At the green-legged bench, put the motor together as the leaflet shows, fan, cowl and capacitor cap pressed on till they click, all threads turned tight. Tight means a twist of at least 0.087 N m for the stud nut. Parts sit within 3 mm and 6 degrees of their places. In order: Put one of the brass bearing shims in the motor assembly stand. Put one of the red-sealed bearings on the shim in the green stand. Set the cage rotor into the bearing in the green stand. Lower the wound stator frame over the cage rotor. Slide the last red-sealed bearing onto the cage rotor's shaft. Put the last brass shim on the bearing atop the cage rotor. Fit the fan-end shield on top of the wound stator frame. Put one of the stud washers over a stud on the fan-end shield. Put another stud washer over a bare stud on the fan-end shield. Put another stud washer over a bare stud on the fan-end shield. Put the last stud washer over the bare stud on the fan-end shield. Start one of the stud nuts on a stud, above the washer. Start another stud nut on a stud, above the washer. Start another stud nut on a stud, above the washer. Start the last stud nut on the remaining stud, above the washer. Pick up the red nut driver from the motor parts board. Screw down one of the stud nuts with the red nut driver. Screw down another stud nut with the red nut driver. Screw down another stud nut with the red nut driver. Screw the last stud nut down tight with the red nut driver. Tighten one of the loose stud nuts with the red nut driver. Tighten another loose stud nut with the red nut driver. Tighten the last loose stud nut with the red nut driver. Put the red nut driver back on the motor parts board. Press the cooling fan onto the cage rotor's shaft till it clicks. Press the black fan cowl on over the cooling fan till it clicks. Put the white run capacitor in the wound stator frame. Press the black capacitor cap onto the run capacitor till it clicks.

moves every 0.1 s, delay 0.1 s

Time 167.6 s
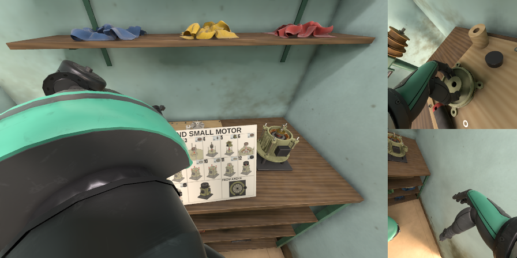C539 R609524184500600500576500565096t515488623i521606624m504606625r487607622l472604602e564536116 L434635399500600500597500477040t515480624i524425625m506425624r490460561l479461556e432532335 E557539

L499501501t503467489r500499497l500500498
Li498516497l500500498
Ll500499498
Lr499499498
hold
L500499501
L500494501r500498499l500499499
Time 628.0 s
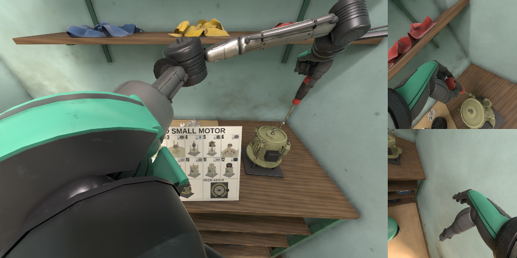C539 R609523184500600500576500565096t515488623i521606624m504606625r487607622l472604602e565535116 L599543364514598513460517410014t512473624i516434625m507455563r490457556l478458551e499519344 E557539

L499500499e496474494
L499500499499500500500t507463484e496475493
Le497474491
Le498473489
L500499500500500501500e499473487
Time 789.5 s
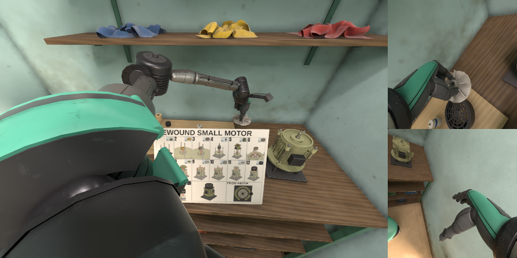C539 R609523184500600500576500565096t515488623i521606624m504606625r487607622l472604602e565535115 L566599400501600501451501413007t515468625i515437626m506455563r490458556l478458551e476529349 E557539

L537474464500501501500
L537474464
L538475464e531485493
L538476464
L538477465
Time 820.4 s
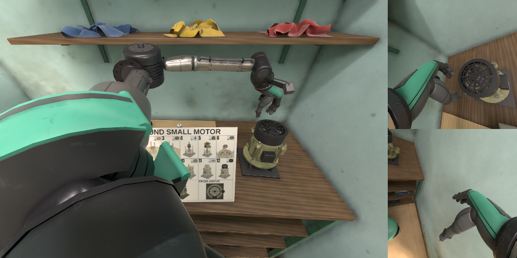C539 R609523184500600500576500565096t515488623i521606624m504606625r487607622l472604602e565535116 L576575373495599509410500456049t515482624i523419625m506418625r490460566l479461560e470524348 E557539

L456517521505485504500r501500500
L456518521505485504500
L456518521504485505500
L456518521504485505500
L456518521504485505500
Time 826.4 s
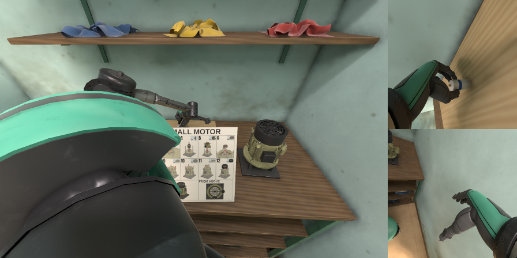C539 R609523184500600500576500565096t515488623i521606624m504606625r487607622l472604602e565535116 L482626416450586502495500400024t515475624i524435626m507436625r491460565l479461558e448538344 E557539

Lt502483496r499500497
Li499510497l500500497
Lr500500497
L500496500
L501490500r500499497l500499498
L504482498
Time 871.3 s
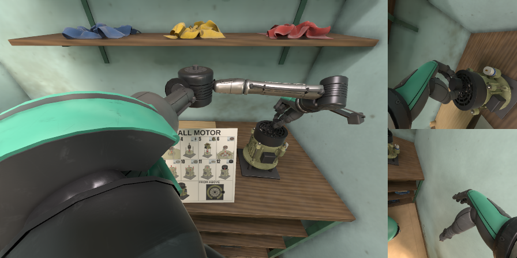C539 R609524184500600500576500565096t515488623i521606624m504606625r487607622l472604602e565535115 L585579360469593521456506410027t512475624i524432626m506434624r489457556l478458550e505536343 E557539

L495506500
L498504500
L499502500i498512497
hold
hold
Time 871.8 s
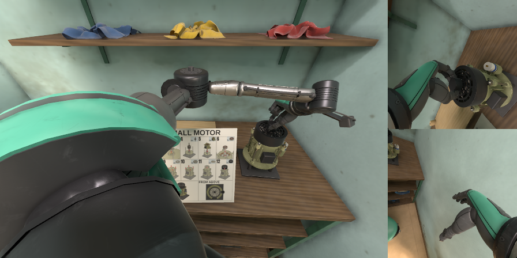C539 R609524184500600500576500565096t515488623i521606624m504606625r487607622l472604602e565535116 L582581361468592521456505410028t512476624i525432626m506433624r489457556l478458550e502537344 E557539

L500501500
L500502500
L500504500
L500504500500500499500
L500503500
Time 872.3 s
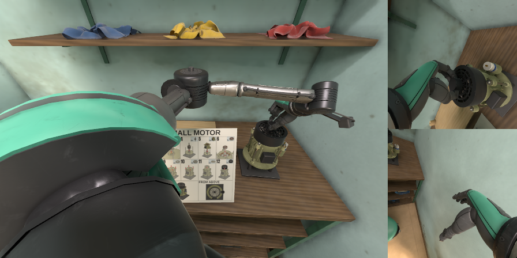C539 R609524184500600500576500565096t515488623i521606624m504606625r487607622l472604602e565535116 L582582361468592521456505410028t512475624i525432626m506433625r489457556l478458550e502537344 E557539

L500502500
Lt504476493i497515496m500510496
L500500500t505472491i497517495m499513495
Lt505470490i497518495
hold
Lm500513495
hold
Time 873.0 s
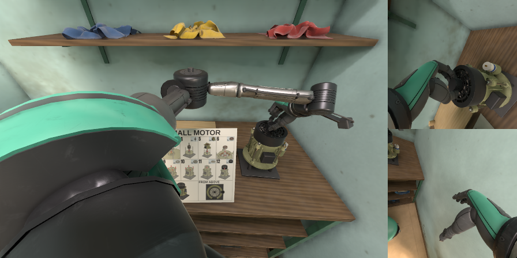C539 R609524184500600500576500565096t515488623i521606624m504606625r487607622l472604602e565535116 L582582361469593521456506410027t512475624i525432626m505434624r489457556l478458550e502538344 E557539

hold
Lt505476493i497514496m500510496
Lt502490498i499505499m500504499
Lt500501500i500499500m500499500
Lt500501500i500499500
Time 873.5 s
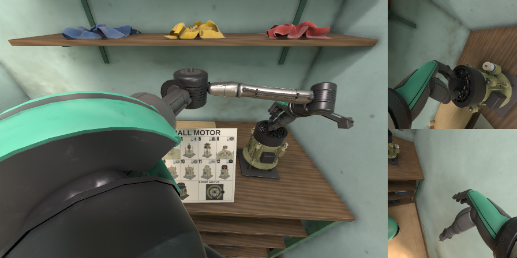C539 R609524184500600500576500565096t515488623i521606624m504606625r487607622l472604602e565535116 L582582361469593521456506410028t512476624i525432626m506434624r489457556l478458550e502538344 E557539

Lt500501500i500498500m500498500
Lt500502500i500498500m500498500
Lt500504500i500494500m500495500r500501501l500501501
Lt502508500i499492499m500491500r500502504l501502503
Lt503505500m500493500l501502506
Lr500502506l501501504
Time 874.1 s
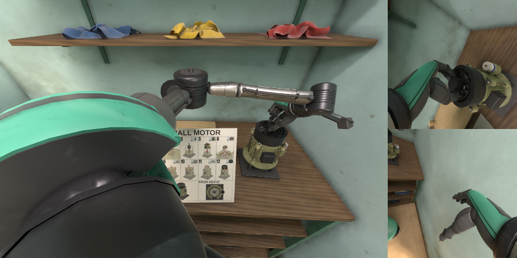C539 R609524184500600500576500565096t515488623i521606624m504606625r487607622l472604602e565535116 L582583361469593521456506410037t511480624i525427626m506428625r490457556l477458551e502538344 E557539

Li499499500r500500504
Lr500500504l500500502
Lr500499503
L500499500r500500502
Lr500500502l501500502
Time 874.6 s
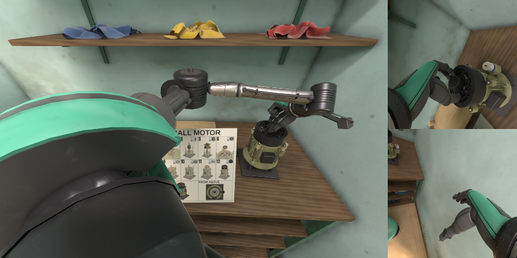C539 R609524184500600500576500565096t515488623i521606624m504606625r487607622l472604602e565535116 L582583361469593521456506410047t514484624i524422625m506423625r490459563l478460556e502538344 E557539

L501499499501500503500
L502500499501500507500r500501501
L503500499502500509500r500501501l500501501
L503500499502500509500
L503500498502500509500
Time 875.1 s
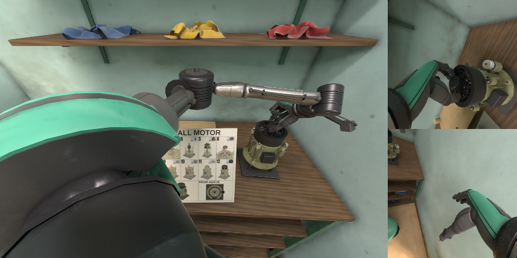C539 R609524184500600500576500565096t515488623i521606624m504606625r487607622l472604602e565535116 L583582360460589523455503411047t514484624i524422625m506423625r490460566l478461559e506537343 E557539

L502499498502500509500
L502499499503499509500
L502499499502499508500l501500500
L501499499501500505500
hold
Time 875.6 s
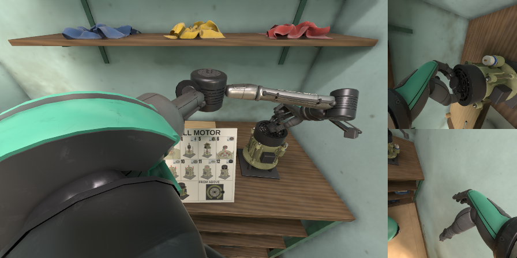C539 R609524184500600500576500565096t515488623i521606624m504606625r487607622l472604602e565535116 L583582360447581525456499410047t514484624i524422625m506423625r490460566l479461559e513537339 E557539

hold
hold
hold
hold
L500501500
hold
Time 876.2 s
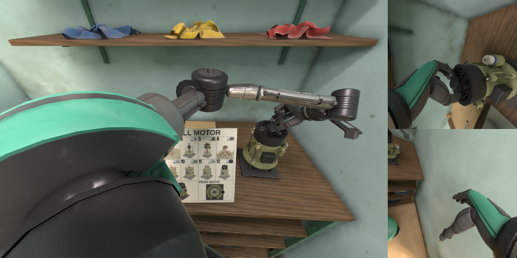C539 R609524184500600500576500565096t515488623i521606624m504606625r487607622l472604602e565535116 L583582360447581526456499410047t514484624i524422625m506423625r490460566l479461559e514536339 E557539

L500501501
hold
hold
L500499500498500496500
L501498500496500491500
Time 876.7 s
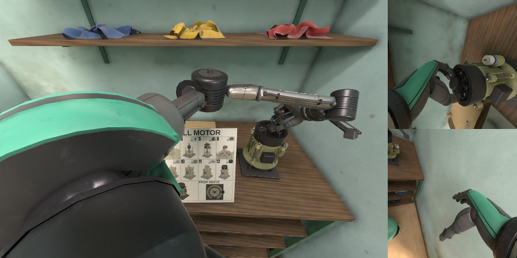C539 R609524184500600500576500565096t515488623i521606624m504606625r487607622l472604602e565535116 L583582360447581525456499410047t514484624i524423625m506423625r490460566l479461559e514537339 E557539

L501498501495500489500
L500498501495500489500
L500498501495500489500
L501498501496500491500
L501499500497500495500
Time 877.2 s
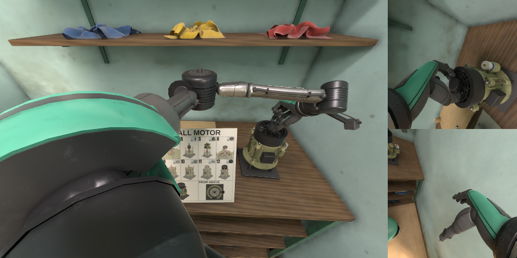C539 R609524184500600500576500565096t515488623i521606624m504606625r487607622l472604602e565535116 L584582360460590520456500410047t514484624i523423625m506423625r490460566l479461559e507537342 E557539

L501499499499500498500
L500500500
hold
Lt501497500i500503500m500502500
Lt501495500i500505500m500504500
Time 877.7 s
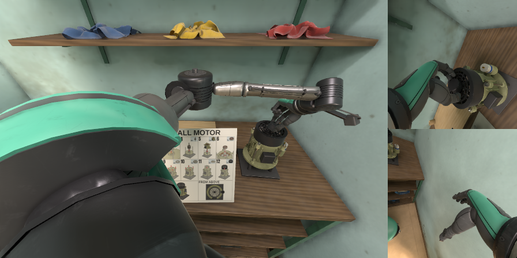C539 R609524184500600500576500565096t515488623i521606624m504606625r487607622l472604602e565535116 L585582360466593517456500410047t514484624i523423625m506423625r490460566l479461559e505538343 E557539

hold
Lt500496500i500505500m500504500
Lt500497500i500505500m500504500
Lt500497500i500505500m500504500
Lt500497500i500505500m500504500
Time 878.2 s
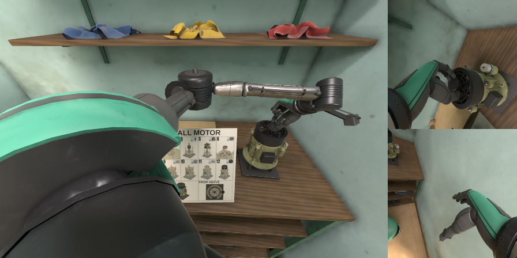C539 R609524184500600500576500565096t515488623i521606624m504606625r487607622l472604602e565535116 L585582360466593517456500410035t515479624i523429625m506428625r490460566l479461559e505538343 E557539

Lt500501500i500501500m500499500
Lt500496499i500502499m500501499r500500499
Lt501491498i499504499m500503499r500500497l500500498
Lt501487498i499506499m500506499l501500497
Li499506499m500505499r500500497
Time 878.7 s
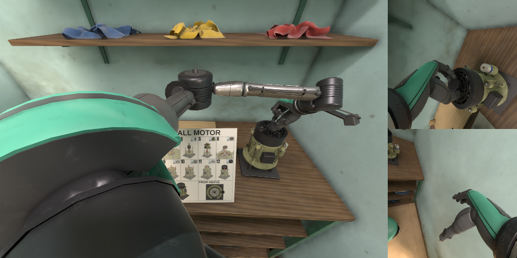C539 R609524184500600500576500565096t515488623i521606624m504606625r487607622l472604602e565535115 L585582360466593517456500410033t515478624i524431625m506429625r490460566l479461559e505538343 E557539

Li499508498m500506499r500500497l501499497
Lt501488497r500500497
Lr500500497l500500498
Lr500500497l500500498
hold
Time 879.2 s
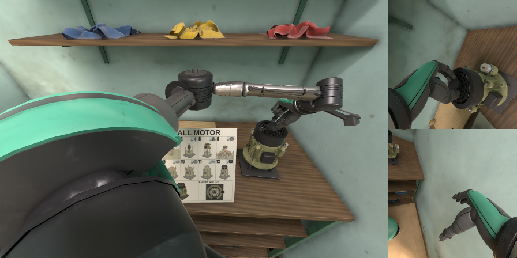C539 R609524184500600500576500565096t515488623i521606624m504606625r487607622l472604602e565535116 L585582360466593517456500410030t515476624i523432625m506431625r490460560l479460554e505538343 E557539

Lt501486497i499508498m500506498r500499497l500499498
L500498500t501484496i499509498m500507497l500499498
L500497500
L501495500r500499499l500499499
L501495500t502483496m500507498l500499499
L501494500
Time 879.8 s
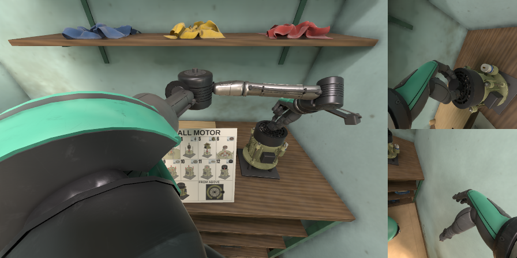C539 R609524184500600500576500565096t515488623i521606624m504606625r487607622l472604602e565535116 L585581360466593517456500410030t515476624i524432625m506431624r490459557l478459552e506538343 E557539

L501494500r500499499
L501494500
L502494500
L502494499
L501494499
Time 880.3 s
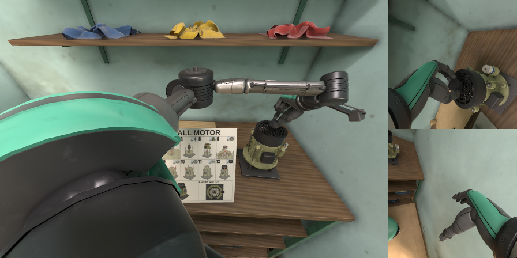C539 R609524184500600500576500565096t515488623i521606624m504606625r487607622l472604602e565535116 L585578360466593517456500410030t515476624i524432625m506431625r490458556l478458551e506536343 E557539

L501496500
hold
hold
hold
Le500491500
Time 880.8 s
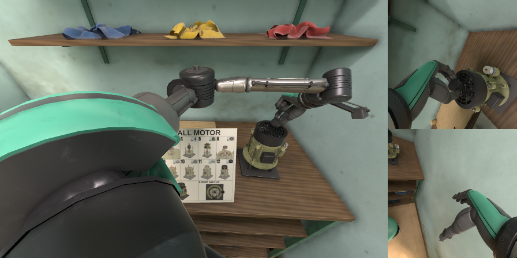C539 R609524184500600500576500565096t515488623i521606624m504606625r487607622l472604602e565535116 L586576360466593517456500410030t515476624i524432625m506431625r490458556l478458551e507536343 E557539

hold
Re498498498 L499499500e499474500
Re502503501 Le500469498
L499499500e500468497
Le502474495
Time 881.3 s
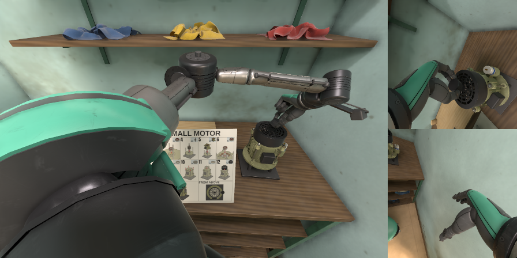C539 R609524184500600500576500565096t515488623i521606624m504606625r487607622l472604602e564536115 L586577360467593517456501410030t515476624i524432625m506431625r490458556l478458551e507528342 E557539

L500498500e501472494
L499500501e503472492
Le503476492
hold
hold
